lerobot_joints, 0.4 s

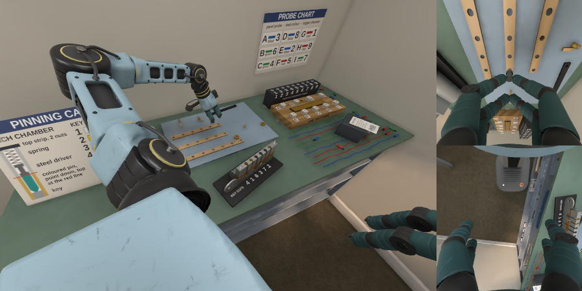R joints 127 29 -81 115 132 -98 2, 282 -43 365, 0 0 -100, 0 100 0, 112, tips 19 -66 131, 19 66 131, -19 66 131, -19 -66 131. L joints 43 113 -62 99 -68 53 67, 379 578 139, 34 -4 -94, 12 99 0, 7, tips 18 12 130, 19 -12 131, -19 -6 129, -19 7 129. Torso joints 728. Base. Head 59 47. Camera 93 71 577, 35 58 -73, 86 -51 0
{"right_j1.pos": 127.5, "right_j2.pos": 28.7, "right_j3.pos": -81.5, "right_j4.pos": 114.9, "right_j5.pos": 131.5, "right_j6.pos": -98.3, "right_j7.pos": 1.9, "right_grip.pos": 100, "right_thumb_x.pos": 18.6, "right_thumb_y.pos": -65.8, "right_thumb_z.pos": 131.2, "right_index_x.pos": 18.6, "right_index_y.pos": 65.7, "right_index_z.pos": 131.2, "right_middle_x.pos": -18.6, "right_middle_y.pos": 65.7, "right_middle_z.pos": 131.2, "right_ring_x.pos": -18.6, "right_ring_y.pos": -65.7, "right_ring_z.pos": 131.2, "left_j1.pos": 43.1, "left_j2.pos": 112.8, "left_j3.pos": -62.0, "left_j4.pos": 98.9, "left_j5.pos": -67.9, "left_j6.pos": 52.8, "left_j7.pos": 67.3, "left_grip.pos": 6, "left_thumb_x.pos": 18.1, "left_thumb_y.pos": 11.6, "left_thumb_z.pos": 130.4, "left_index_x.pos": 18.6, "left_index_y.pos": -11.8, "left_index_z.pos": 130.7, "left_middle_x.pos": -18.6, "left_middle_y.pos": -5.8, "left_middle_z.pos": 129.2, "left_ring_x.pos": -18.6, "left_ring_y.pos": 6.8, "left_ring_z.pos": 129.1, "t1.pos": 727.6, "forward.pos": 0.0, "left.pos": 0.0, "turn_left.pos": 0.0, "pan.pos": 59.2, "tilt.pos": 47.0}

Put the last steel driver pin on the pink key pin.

{"right_j1.pos": 127.5, "right_j2.pos": 28.7, "right_j3.pos": -81.5, "right_j4.pos": 115.0, "right_j5.pos": 131.5, "right_j6.pos": -98.3, "right_j7.pos": 2.0, "right_grip.pos": 100, "right_thumb_x.pos": 18.6, "right_thumb_y.pos": -65.8, "right_thumb_z.pos": 131.2, "right_index_x.pos": 18.6, "right_index_y.pos": 65.7, "right_index_z.pos": 131.2, "right_middle_x.pos": -18.6, "right_middle_y.pos": 65.7, "right_middle_z.pos": 131.2, "right_ring_x.pos": -18.6, "right_ring_y.pos": -65.7, "right_ring_z.pos": 131.2, "left_j1.pos": 39.9, "left_j2.pos": 109.2, "left_j3.pos": -48.8, "left_j4.pos": 113.9, "left_j5.pos": -79.1, "left_j6.pos": 57.1, "left_j7.pos": 89.7, "left_grip.pos": 0, "left_thumb_x.pos": 18.1, "left_thumb_y.pos": 6.4, "left_thumb_z.pos": 128.4, "left_index_x.pos": 18.6, "left_index_y.pos": -3.7, "left_index_z.pos": 127.7, "left_middle_x.pos": -18.6, "left_middle_y.pos": -1.5, "left_middle_z.pos": 127.1, "left_ring_x.pos": -18.6, "left_ring_y.pos": 2.8, "left_ring_z.pos": 127.2, "t1.pos": 727.7, "forward.pos": 0.2, "left.pos": -0.1, "turn_left.pos": 0.0, "pan.pos": 59.1, "tilt.pos": 47.0}
